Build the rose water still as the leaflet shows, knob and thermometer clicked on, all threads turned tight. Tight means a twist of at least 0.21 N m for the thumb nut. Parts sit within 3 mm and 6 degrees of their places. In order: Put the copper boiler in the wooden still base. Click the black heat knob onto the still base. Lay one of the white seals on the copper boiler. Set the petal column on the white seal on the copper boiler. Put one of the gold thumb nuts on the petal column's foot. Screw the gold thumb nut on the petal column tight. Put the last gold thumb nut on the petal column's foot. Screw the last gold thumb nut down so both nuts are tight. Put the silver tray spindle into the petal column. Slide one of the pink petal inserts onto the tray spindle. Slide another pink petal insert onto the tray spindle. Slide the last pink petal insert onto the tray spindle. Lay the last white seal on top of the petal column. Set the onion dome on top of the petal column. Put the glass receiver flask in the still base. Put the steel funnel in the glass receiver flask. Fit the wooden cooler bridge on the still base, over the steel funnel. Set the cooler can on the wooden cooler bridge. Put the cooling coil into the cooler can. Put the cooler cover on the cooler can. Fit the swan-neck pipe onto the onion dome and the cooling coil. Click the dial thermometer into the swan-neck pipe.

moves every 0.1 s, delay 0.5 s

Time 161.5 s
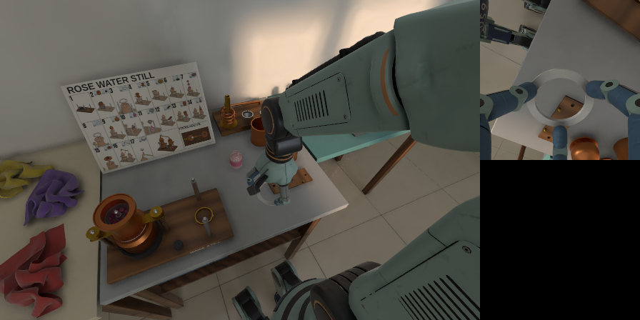C552 R520625322501600501465500594062t500463646i535520646m465520646e543508257

R448485487
R448484487
R448484487
R448484487
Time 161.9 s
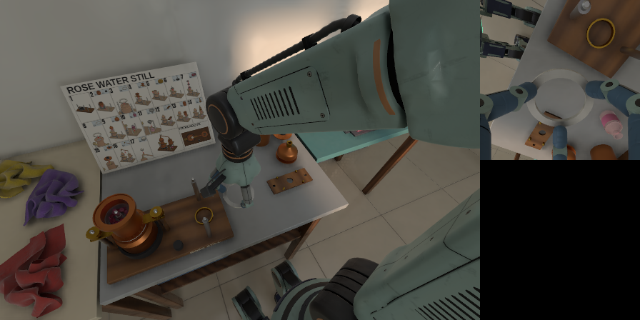C552 R498618317501600501465500594062t500463646i535520646m465520646e546508260

R449484487499500501500
R450484487
R448484487
R449486487
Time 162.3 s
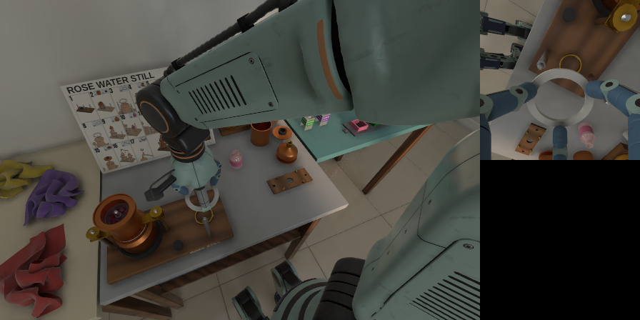C552 R476610311501600501465499594062t500463646i535520646m465520646e541509267

R456494488
R465504491
R478512495
R490515498
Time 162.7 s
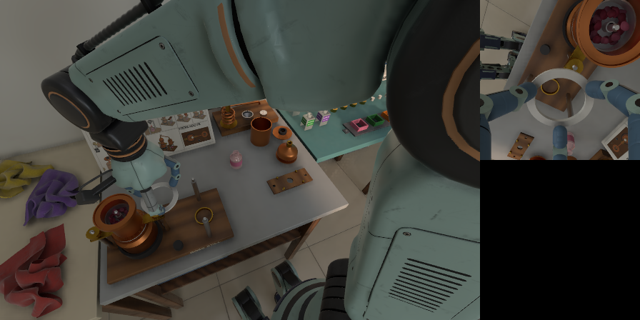C552 R455603306501600500465500594062t500463646i535520646m465520646e530512273

R497510499
hold
hold
hold
